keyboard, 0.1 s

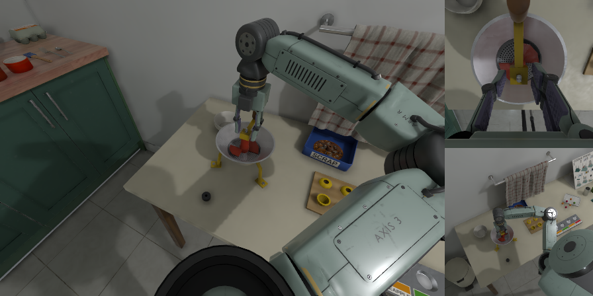R 73 379 424, 0 100 0, 90 0 -44, 43. Base. Camera 555, 0 74 68, 100 0 0

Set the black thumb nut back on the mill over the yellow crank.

> a1 r10 s1 x3
